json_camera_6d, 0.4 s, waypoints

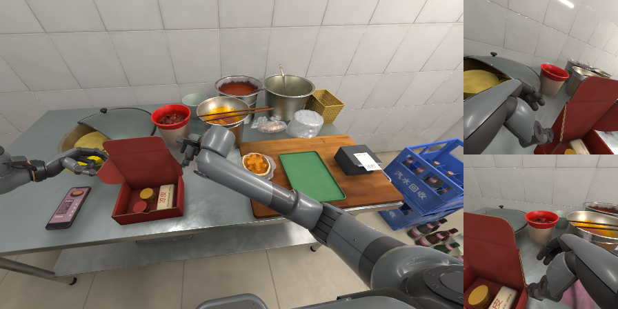R -167 9 621, -55 63 55, -12 -71 69, 48, tips 17 14 123, 26 78 124, 6 79 124, -13 40 66. L -450 36 602, 81 32 50, 14 72 -69, 47, tips 17 -15 123, 26 -78 124, 6 -79 125, -13 -40 67. Base. Head -8 46. Camera 626, 0 -69 -72
{"right": {"position": [-0.167, 0.009, 0.621], "rotation": [-0.826, -0.313, -0.469, -0.122, -0.713, 0.690], "gripper": 0.048, "thumb": [0.017, 0.014, 0.123], "index": [0.026, 0.078, 0.124], "middle": [0.006, 0.079, 0.124], "ring": [-0.013, 0.040, 0.066]}, "left": {"position": [-0.450, 0.036, 0.602], "rotation": [0.577, -0.621, -0.531, 0.139, 0.715, -0.685], "gripper": 0.047, "thumb": [0.017, -0.015, 0.123], "index": [0.026, -0.078, 0.124], "middle": [0.006, -0.079, 0.125], "ring": [-0.013, -0.040, 0.067]}, "base": [0.000, 0.000, 0.000], "head": [-0.138, 0.803]}

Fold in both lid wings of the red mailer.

{"right": {"position": [-0.192, 0.016, 0.619], "rotation": [-0.734, -0.382, -0.561, -0.152, -0.713, 0.685], "gripper": 0.036, "thumb": [0.017, 0.020, 0.123], "index": [0.026, 0.072, 0.124], "middle": [0.006, 0.071, 0.124], "ring": [-0.013, 0.040, 0.066]}, "left": {"position": [-0.428, 0.041, 0.606], "rotation": [0.579, -0.613, -0.538, 0.121, 0.717, -0.687], "gripper": 0.036, "thumb": [0.017, -0.020, 0.123], "index": [0.026, -0.071, 0.124], "middle": [0.006, -0.071, 0.125], "ring": [-0.013, -0.040, 0.067]}, "base": [0.000, 0.000, 0.000], "head": [-0.138, 0.803]}
